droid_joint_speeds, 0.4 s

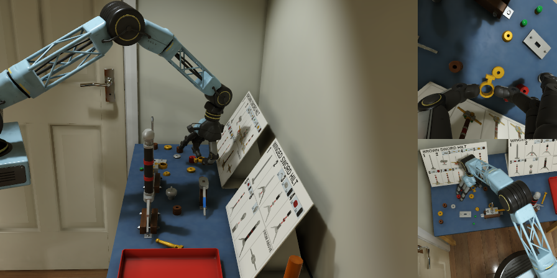R joints 3 54 9 78 -2 58 -92, 812 59 62, -17 8 -98, -10 99 10, 26, tips 0 -27 158, 30 113 167, 0 23 160, -30 106 171. Torso joints 447. Camera 113 -1361 791, 42 82 -37, 90 -44 4

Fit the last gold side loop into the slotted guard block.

[-0.15, -0.16, 0.16, 0.31, -0.35, -0.05, -0.72, 0.93, 0.000, 0.000, 0.000, 0.000, -0.017, 0.010, 0.000, 0.000, 0.000, 0.000, 0.000, 0.000, 0.001]
